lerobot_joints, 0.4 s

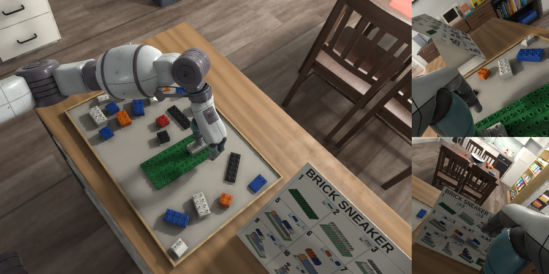R joints 121 67 -38 104 -102 105 -152, 668 -453 366, 0 0 -100, 100 0 0, 119, tips 21 -14 152, 30 130 154, 6 130 155. L joints 105 23 -52 80 87 -83 -36, 829 -14 53, 1 -1 -100, -9 100 -1, 19, tips 20 -31 152, 22 -87 155, 9 -55 92. Torso joints 286. Base. Camera 505 -319 848, 37 36 -85, 82 -56 12
{"right_j1.pos": 121.0, "right_j2.pos": 67.2, "right_j3.pos": -38.3, "right_j4.pos": 103.9, "right_j5.pos": -102.1, "right_j6.pos": 105.1, "right_j7.pos": -151.9, "right_grip.pos": 100, "right_thumb_x.pos": 21.3, "right_thumb_y.pos": -13.6, "right_thumb_z.pos": 151.9, "right_index_x.pos": 29.9, "right_index_y.pos": 129.6, "right_index_z.pos": 153.6, "right_middle_x.pos": 5.8, "right_middle_y.pos": 130.2, "right_middle_z.pos": 154.5, "left_j1.pos": 105.0, "left_j2.pos": 23.3, "left_j3.pos": -52.5, "left_j4.pos": 80.1, "left_j5.pos": 87.1, "left_j6.pos": -83.0, "left_j7.pos": -36.3, "left_grip.pos": 16, "left_thumb_x.pos": 20.0, "left_thumb_y.pos": -31.2, "left_thumb_z.pos": 151.9, "left_index_x.pos": 22.5, "left_index_y.pos": -86.9, "left_index_z.pos": 154.6, "left_middle_x.pos": 8.9, "left_middle_y.pos": -54.6, "left_middle_z.pos": 92.0, "t1.pos": 285.6, "forward.pos": 0.0, "left.pos": 0.0, "turn_left.pos": 0.0}

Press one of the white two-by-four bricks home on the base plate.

{"right_j1.pos": 121.2, "right_j2.pos": 67.1, "right_j3.pos": -38.3, "right_j4.pos": 103.8, "right_j5.pos": -102.1, "right_j6.pos": 105.2, "right_j7.pos": -152.0, "right_grip.pos": 100, "right_thumb_x.pos": 21.2, "right_thumb_y.pos": -13.5, "right_thumb_z.pos": 151.9, "right_index_x.pos": 30.0, "right_index_y.pos": 129.5, "right_index_z.pos": 153.6, "right_middle_x.pos": 5.7, "right_middle_y.pos": 130.2, "right_middle_z.pos": 154.5, "left_j1.pos": 104.3, "left_j2.pos": 23.4, "left_j3.pos": -51.8, "left_j4.pos": 80.3, "left_j5.pos": 87.6, "left_j6.pos": -82.4, "left_j7.pos": -36.5, "left_grip.pos": 21, "left_thumb_x.pos": 23.9, "left_thumb_y.pos": -25.3, "left_thumb_z.pos": 154.7, "left_index_x.pos": 22.4, "left_index_y.pos": -86.6, "left_index_z.pos": 154.6, "left_middle_x.pos": 8.8, "left_middle_y.pos": -54.1, "left_middle_z.pos": 91.6, "t1.pos": 285.0, "forward.pos": 0.0, "left.pos": 0.1, "turn_left.pos": 0.0}
